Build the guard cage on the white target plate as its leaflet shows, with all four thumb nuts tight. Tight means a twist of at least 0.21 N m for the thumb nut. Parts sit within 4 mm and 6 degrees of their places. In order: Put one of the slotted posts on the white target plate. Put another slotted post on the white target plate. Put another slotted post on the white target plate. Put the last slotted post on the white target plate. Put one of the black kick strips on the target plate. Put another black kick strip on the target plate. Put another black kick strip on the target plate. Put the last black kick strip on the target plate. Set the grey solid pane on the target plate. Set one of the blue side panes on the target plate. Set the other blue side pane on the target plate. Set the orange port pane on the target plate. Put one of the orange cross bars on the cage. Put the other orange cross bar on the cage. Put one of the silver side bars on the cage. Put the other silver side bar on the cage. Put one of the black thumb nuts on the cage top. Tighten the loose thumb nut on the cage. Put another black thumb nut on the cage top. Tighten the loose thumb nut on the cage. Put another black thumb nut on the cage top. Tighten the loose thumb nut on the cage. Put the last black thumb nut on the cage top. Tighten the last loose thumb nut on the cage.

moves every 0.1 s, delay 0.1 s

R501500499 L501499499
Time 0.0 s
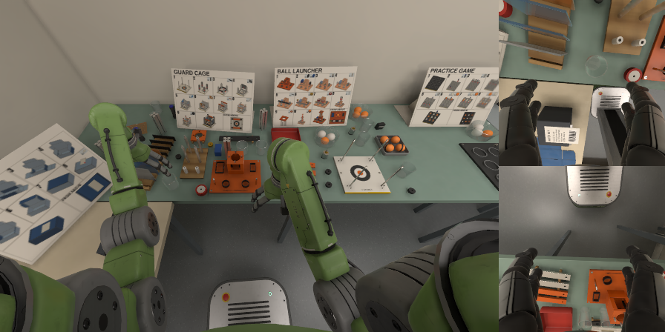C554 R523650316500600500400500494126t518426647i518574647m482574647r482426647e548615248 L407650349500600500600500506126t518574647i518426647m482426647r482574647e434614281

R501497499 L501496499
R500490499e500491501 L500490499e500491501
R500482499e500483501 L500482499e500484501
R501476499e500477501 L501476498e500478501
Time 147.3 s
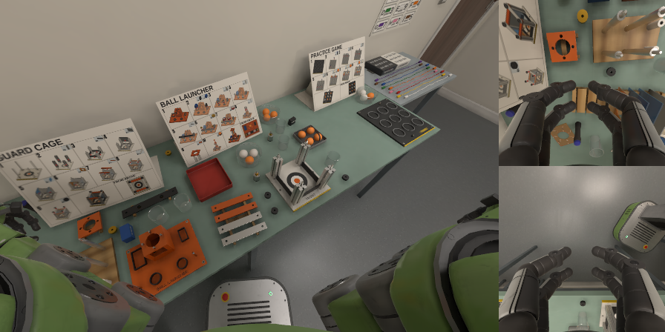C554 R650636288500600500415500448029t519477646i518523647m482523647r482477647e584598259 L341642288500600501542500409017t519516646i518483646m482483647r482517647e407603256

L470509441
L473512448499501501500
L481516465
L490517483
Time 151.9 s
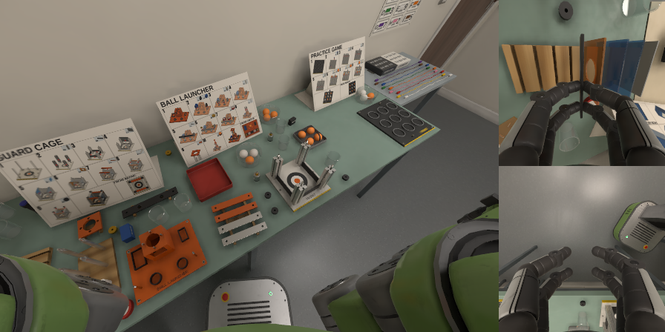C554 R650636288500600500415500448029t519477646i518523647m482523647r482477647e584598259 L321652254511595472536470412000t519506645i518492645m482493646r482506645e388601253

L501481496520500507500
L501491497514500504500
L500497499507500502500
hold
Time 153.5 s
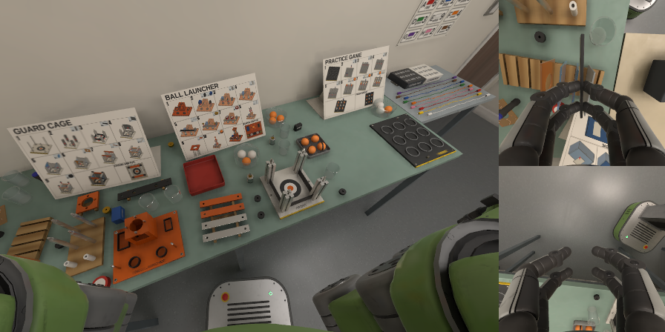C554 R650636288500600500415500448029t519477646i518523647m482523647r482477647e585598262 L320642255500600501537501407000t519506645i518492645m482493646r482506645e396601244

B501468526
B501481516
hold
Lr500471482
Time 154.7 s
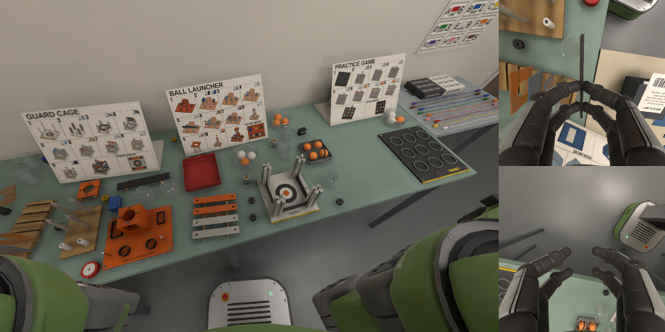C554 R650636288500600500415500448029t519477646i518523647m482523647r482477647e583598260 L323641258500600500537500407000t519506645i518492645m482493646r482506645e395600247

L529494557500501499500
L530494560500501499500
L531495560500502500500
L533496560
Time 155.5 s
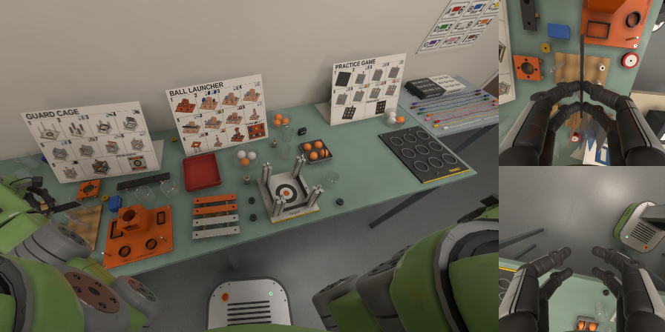C554 R650636288500600500415500448029t519477646i518523647m482523647r482477647e584598259 L349637307499600500534500406000t519506645i518492645m482493646r482506645e411596265

L546496550
L548497547i500532478m500533477r500471483
L551497543501501499500e519499517
L554497540e520500516
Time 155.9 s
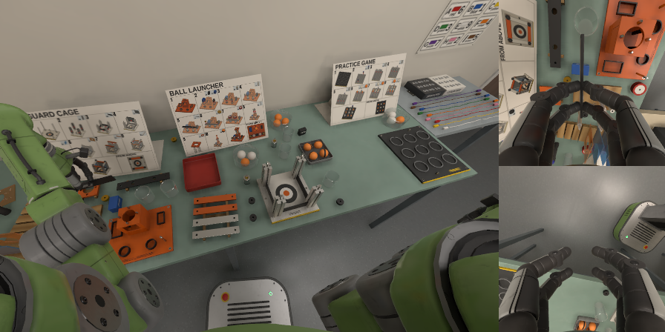C554 R650636288500600500415500448029t519477646i518523647m482523647r482477647e584598259 L369636330499600500534500406000t519506645i518492645m482493645r482506645e419593274

L556498537e522499515
L558497533500501500500e522498514
L560498529e523499512
L562497527e524499511
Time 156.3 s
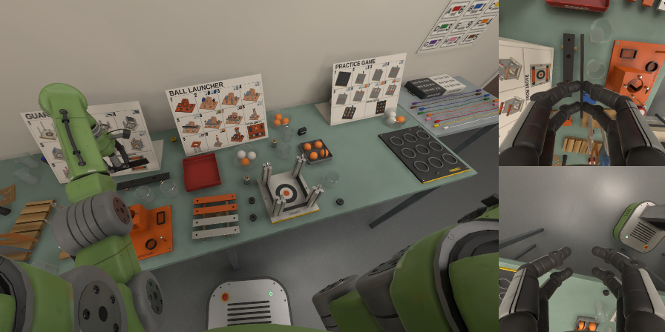C554 R650635288500600500415500448029t519477646i518523647m482523647r482477647e583598259 L391635345499600500533500406000t519506645i518493645m482493645r482507646e428592280

L563497522e524500509
L564497519501501499500e524499508
L565497515e525498507
L566497511e525498506
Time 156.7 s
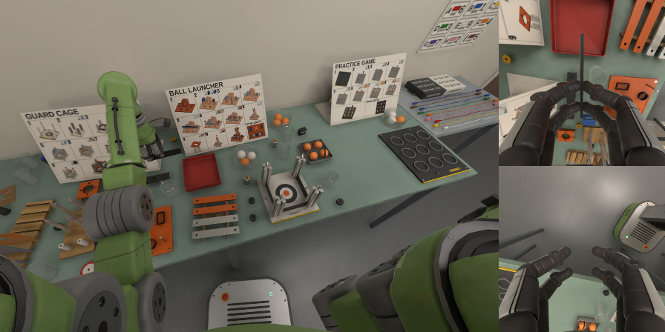C554 R650636288500600500415500448029t519477646i518523647m482523647r482477647e583598259 L422634357499600500532500405000t519506645i518493645m482493645r482507646e439592284

L567497506500501499500e526500504
L567497503e526500504
L567497500e526498503
L566497496500501499500e526497502
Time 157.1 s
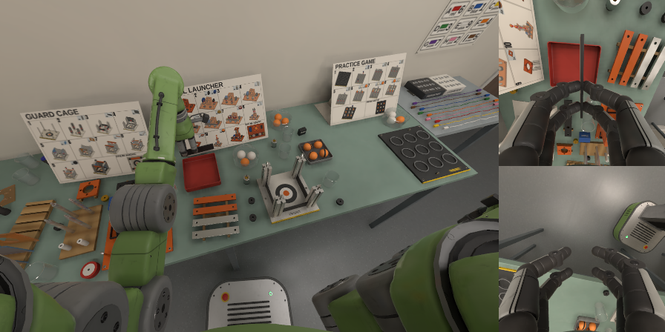C554 R650636288500600500415500448029t519477646i518523647m482523647r482477647e583598259 L451633361499600500531500405000t519506645i518493645m482493645r482507646e451591286

L566497493e527499501
L566496491500501499500e527498501
L566495490
L566496489500501499500
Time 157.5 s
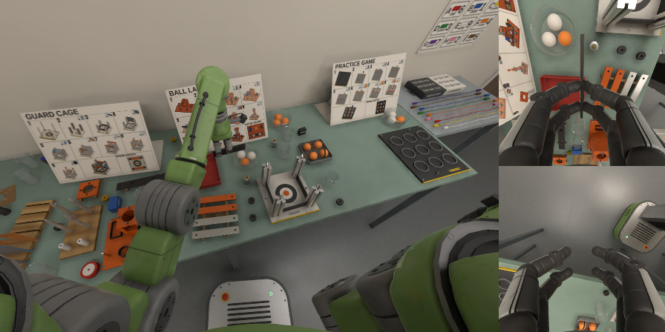C554 R650636288500600500415500448029t519477646i518523647m482523647r482477647e583598259 L481632358499600500530500405000t519506645i518493645m482493645r482507646e463590286

L566496489
Re501499501 L566497491500501499500e533496507
Re501498501 L565499493501502499500e535500510
L559500495e533496509
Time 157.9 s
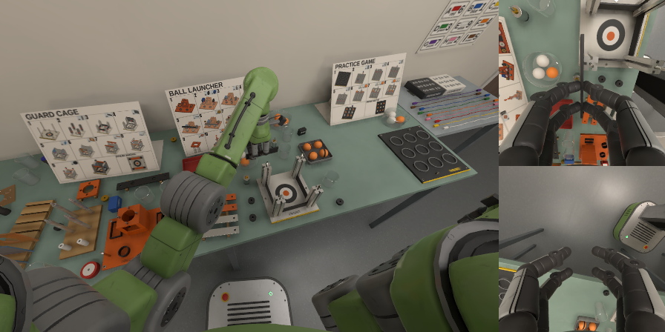C554 R650635288500600500415500448029t519477646i518523647m482523647r482477647e583597259 L510630354499600500529500404000t519506645i518493645m482493645r482507646e476586288

Re501499501 L544500496501501499500e526495507
L527501497
L511500499
L502499499
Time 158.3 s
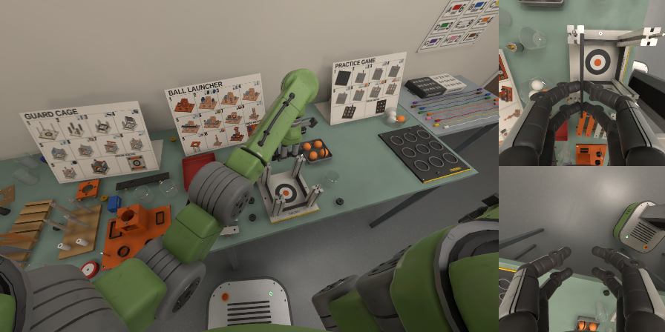C554 R650635288500600500415500448029t519477646i518523647m482523647r482477647e582597259 L530630353498600500527500404000t519506645i518493645m482493645r482507646e487584291

hold
hold
hold
hold
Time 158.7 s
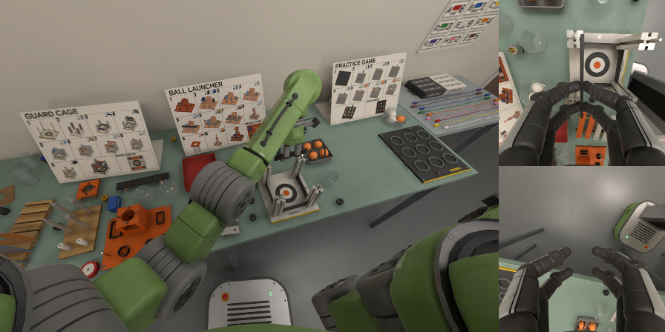C554 R650635288500600500415500448029t519477646i518523647m482523647r482477647e583597259 L531630353499600500527501404000t519506645i518493645m482493645r482507646e488584291

L498499499
L497499499
hold
Lt500482490i500532478
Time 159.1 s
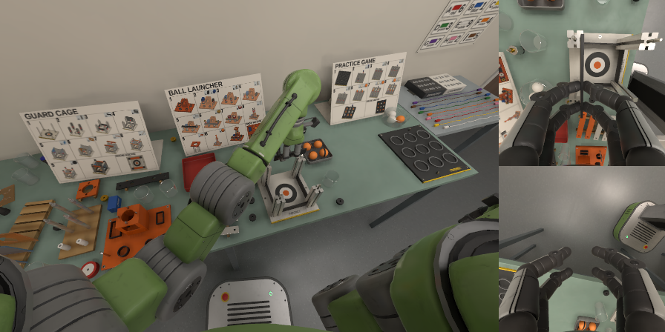C554 R650635288500600500415500448029t519477646i518523647m482523647r482477647e582597259 L531630353499600500527501404000t519506645i518493645m482493645r482507646e487584291

hold
hold
L495500499497502498500
L492503499495503497500
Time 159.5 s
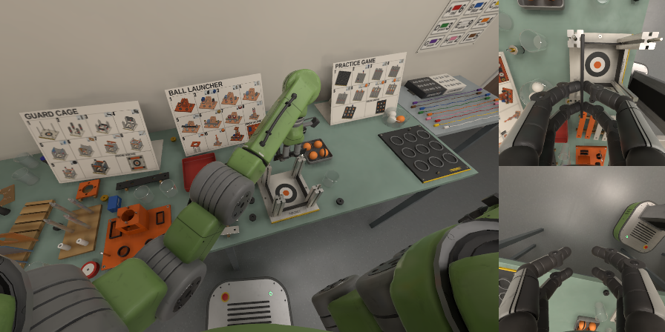C554 R650635288500600500415500448029t519477646i518523647m482523647r482477647e582597259 L531630353499600500527501404000t519506645i518493645m482493645r482507646e487584291

L493511500
L497518499499500499500
L499518499
L499513498500500500500
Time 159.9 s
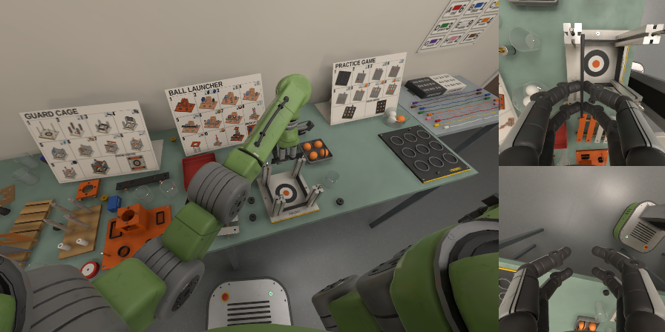C554 R650635288500600500415500448029t519477646i518523647m482523647r482477647e583597259 L529636353502600495524495403000t519506645i518493645m482493645r482507646e486586292

L499507498
hold
hold
hold
L498499500
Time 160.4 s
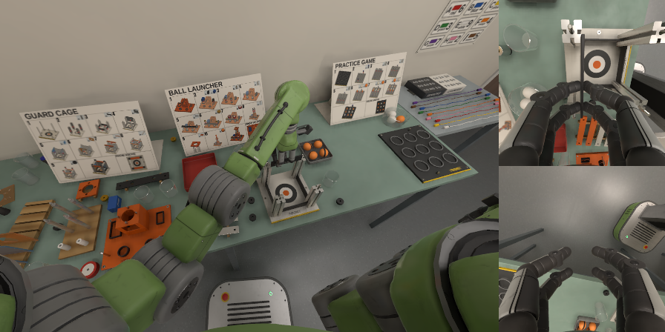C554 R650635288500600500415500448029t519477646i518523647m482523647r482477647e582597259 L529639353502600495524495403000t519506645i518493645m482493645r482507646e485589292

L498500502
L498500504
L498500505
L497500504
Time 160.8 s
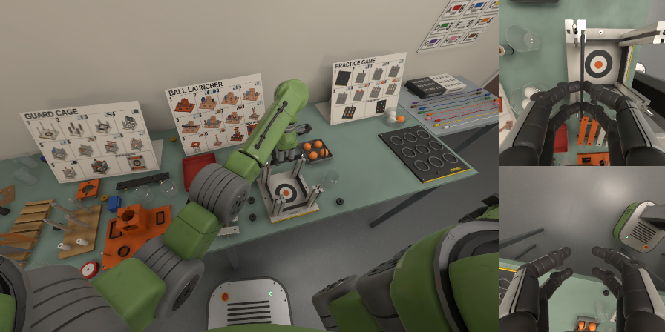C554 R650635288500600500415500448029t519477646i518523647m482523647r482477647e582597259 L529639354502600495524495403000t519506645i518493645m482493645r482507646e485588293

L497500504
L498502502
L499504499
L499504498
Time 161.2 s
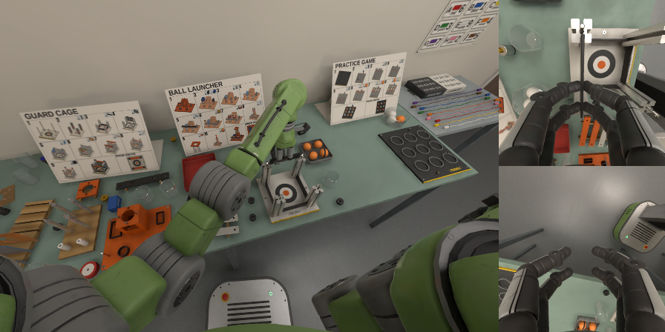C554 R650635288500600500415500448029t519477646i518523647m482523647r482477647e582597259 L528640356502600495524495403000t519506645i518493645m482493645r482507646e486588294

L499504498
L499504499
L499504499
L499502499
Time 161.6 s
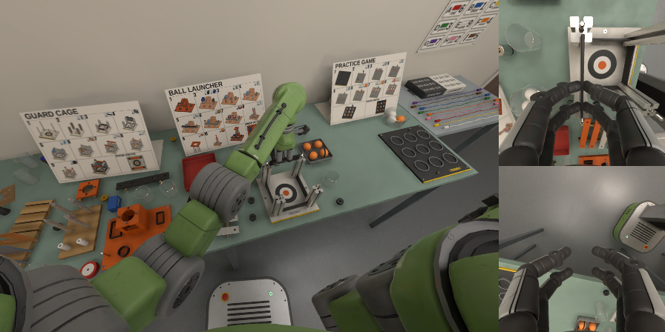C554 R650635288500600500415500448029t519477646i518523647m482523647r482477647e582597259 L528642356502600495524495403000t519506645i518493645m482493645r482507646e485590294

hold
hold
L499503498
L499510499
L499520499
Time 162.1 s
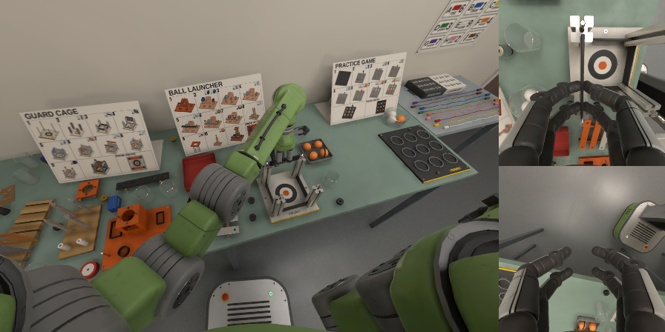C554 R650635288500600500415500448029t519477646i518523647m482523647r482477647e582597259 L528644356502600495524495403000t519506645i518493645m482493645r482507646e485591294

Re501499501 L499528499e500519500
L499537498e500523500
Re501500501 L499543498e500523499
L499541499e500519500
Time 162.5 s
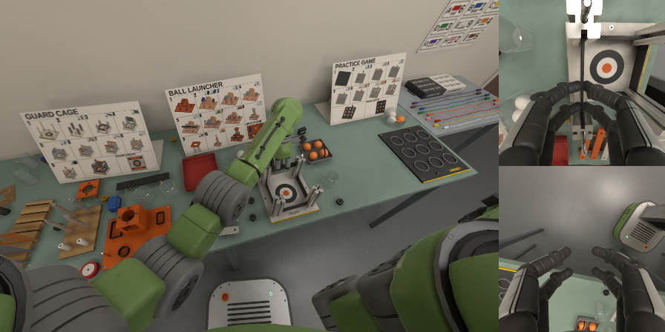C554 R650635288500600500415500448029t519477646i518523647m482523647r482477647e582597259 L528656356502600495524495403000t519507645i518493645m482494645r482507646e485598294

Re501500501 L499533499e500515500
L499523499
L499513499
L498505499
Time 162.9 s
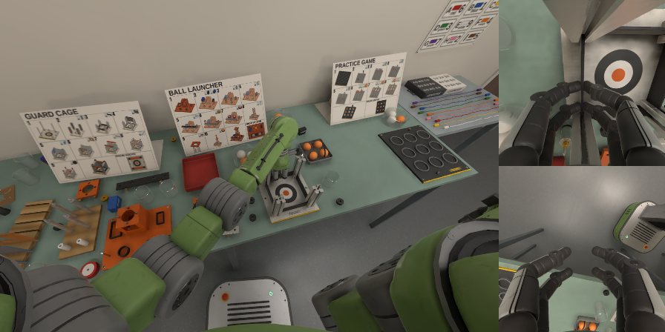C554 R650635288500600500415500448029t519477646i518523647m482523647r482477647e582597259 L528671356502600495524494403000t519507645i518493645m482494645r482507646e485604294

L499501498
hold
hold
L499498499t500485492i500525485m500525485r500477487
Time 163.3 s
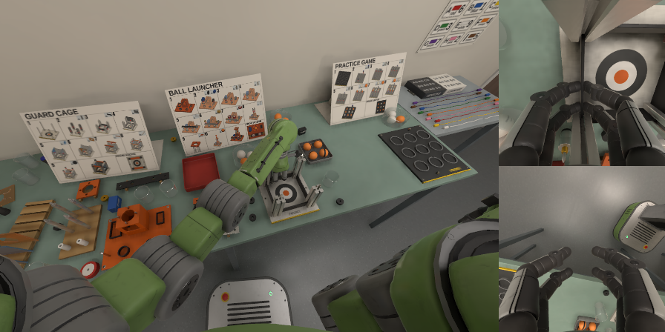C554 R650635288500600500415500448029t519477646i518523647m482523647r482477647e582597259 L528673356502600495524495403000t519507645i518493645m482494645r482507646e485605294

Lt500495498i500509496m500509496r500491497
L499498499t500501500i500499500m500499500r500501500
Lt500501500i500499500m500499500r500501500
Lt500501500i500499500m500499500r500501500
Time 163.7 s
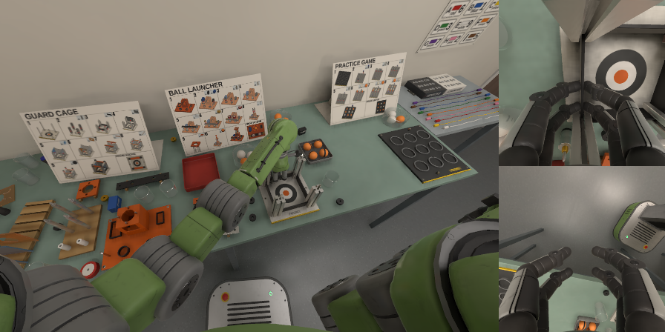C554 R650635288500600500415500448029t519477646i518523647m482523647r482477647e582597259 L528672356502600495524495403001t519508646i518491645m482492646r482509647e485605294

L499498499t500502499i500498499m500499499r500502499
L499490499t500505500i500495500m500495500r500506500
L499480499t500506500i500493500m500493500r500507499
L499463499t500505501i500495501m500494501r500505500
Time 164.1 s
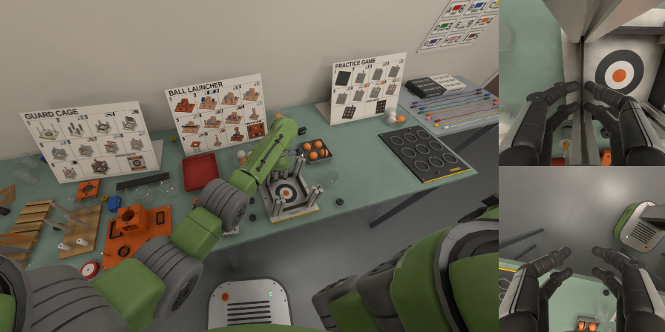C554 R650635288500600500415500448029t519477646i518523647m482523647r482477647e582597259 L528670356502600495524495403008t519512646i518488645m482489645r482513646e485605294

L499448499i500497501
L499439498
L499437498e503466505
L499441499t500501500
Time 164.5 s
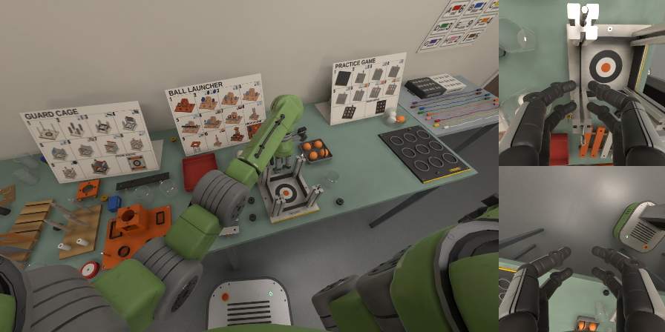C554 R650635288500600500415500448029t519477646i518523647m482523647r482477647e582597259 L528647356503600496524496403016t519516646i518484646m482484646r482516646e485595293

L499449500
L498465499
L495481498e500489503
L483494497e493502499
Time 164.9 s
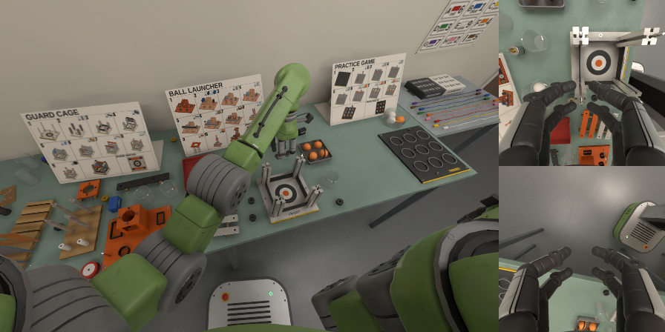C554 R650636288500600500415500448029t519477646i518523647m482523647r482477647e582597259 L528630356502600496524496403017t519517646i518484646m482484646r482516646e486583295

L468500497e483509494
L450504496500501500500e474513490
L437505496e468514488
L431506497500501501500e466513488
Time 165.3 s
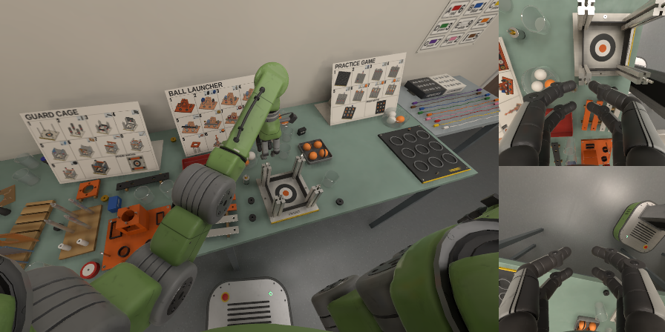C554 R650636288500600500415500448029t519477646i518523647m482523647r482477647e582597259 L512630355502600496523496403017t519517646i518484646m482484646r482516646e478586292

L430506499500501501500e468511490
L430506500e469508491
L430505501499501501500e471507495
L430505501e472508497
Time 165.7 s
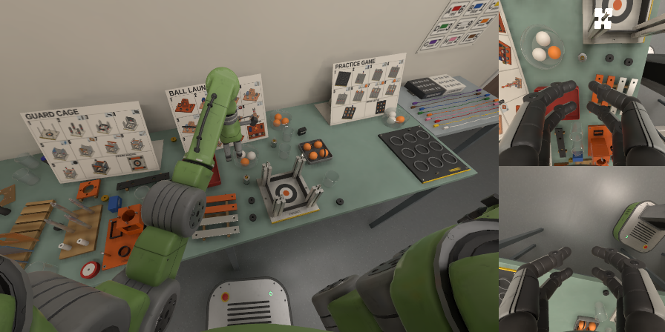C554 R650636288500600500415500448029t519477646i518523647m482523647r482477647e583597259 L482632355502600497522496403017t519517646i518484646m482484646r482516646e464592286

L430505500500501501500e473506497
L430504499e474505497
L430503497500501501500e474503497
L430503495
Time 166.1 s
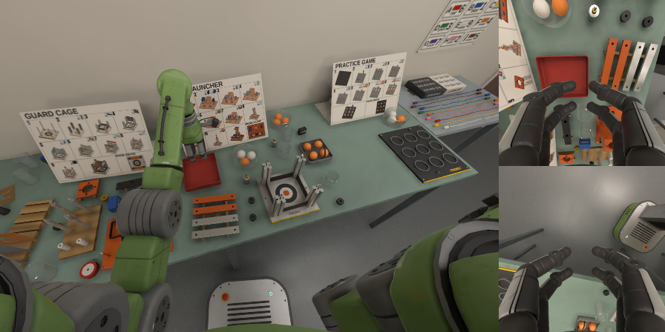C554 R650635288500600500415500448029t519477646i518523647m482523647r482477647e583597259 L452634356502600497521496402017t519517646i518484646m482484646r482516646e452594284

L431503492501501501500
L432504488
L432503484500501501500
L434503480
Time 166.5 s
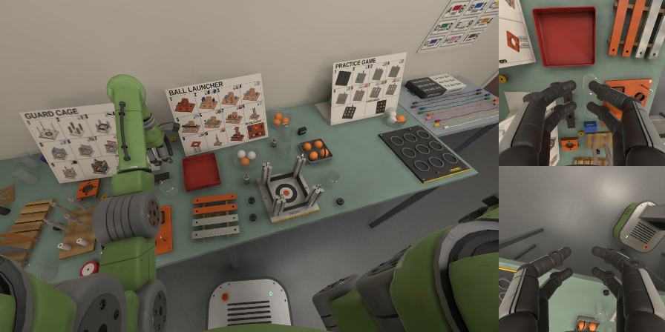C554 R650635288500600500415500448029t519477646i518523647m482523647r482477647e583597259 L423635352502600497520497402017t519517646i518484646m482484646r482516646e440596283

L435503477500501501500e476500491
L436503473
L438503469
L441504464501501501500
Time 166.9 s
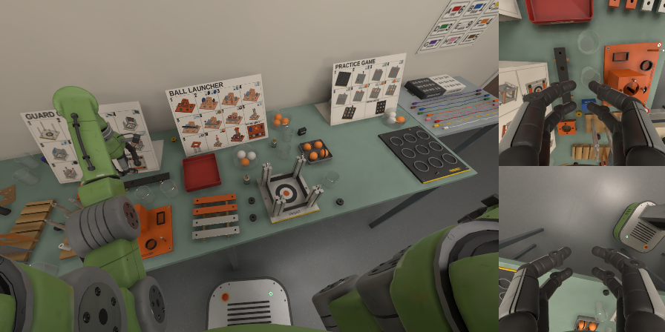C554 R650636288500600500415500448029t519477646i518523647m482523647r482477647e583597259 L398637344502600497518497402017t519517646i518484646m482484646r482516646e430597279

L443503461e479504485
L445503458e480500484
L447503456e480500485
L449504454500501501500e480500484
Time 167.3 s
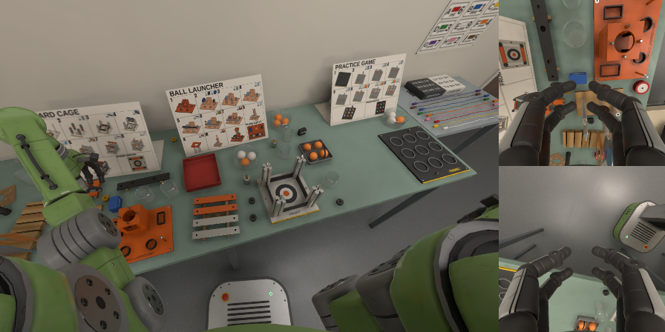C554 R650636288500600500415500448029t519477646i518523647m482523647r482477647e583598259 L373639327501600498517498402017t519517646i518484646m482484646r482516646e420598273

L450504453e480500484
L451504451500501501500e479499484
L452504451e477499484
L452504451500501501500
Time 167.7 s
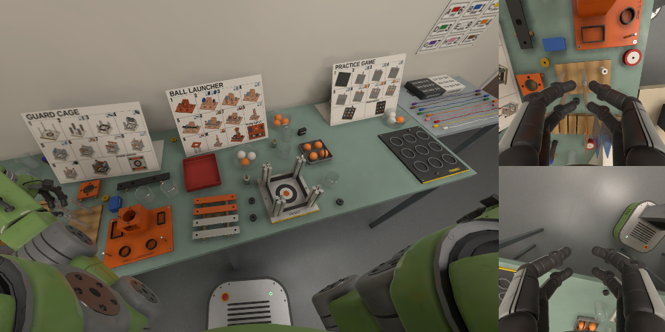C554 R650636288500600500415500448029t519477646i518523647m482523647r482477647e583598259 L348641305501600499516498401017t519517646i518484646m482484646r482516646e411598265

L451504452
L450505453501501501500
L450506453
L451506455500501502500
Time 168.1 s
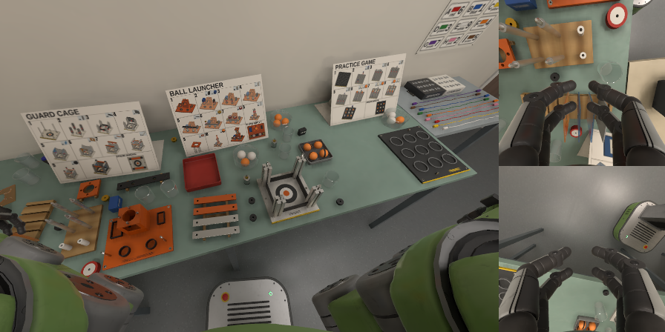C554 R650636288500600500415500448029t519477646i518523647m482523647r482477647e584598259 L327644284502600500514499401017t519517646i518484646m482484646r482516646e398597259

L455506460500502502500
L467508472
L480508483
L491505492
